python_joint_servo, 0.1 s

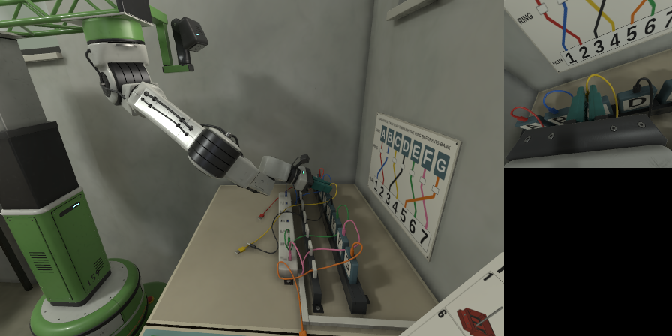R joints 37 67 -129 94 -20 -64 -52, 937 107 125, 92 4 -39, -3 -98 -18, 10. Torso joints 504. Base. Camera 752 -680 514, -10 93 -36, 99 9 -6
arm.servo_j([0.651, 1.173, -2.259, 1.648, -0.347, -1.108, -0.901])
arm.gripper.move(0.010)
torso.move(0.504)
base.move(0.000, 0.000, 0.000)

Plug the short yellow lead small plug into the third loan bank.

arm.servo_j([0.663, 1.164, -2.249, 1.638, -0.350, -1.092, -0.912])
arm.gripper.move(0.000)
torso.move(0.503)
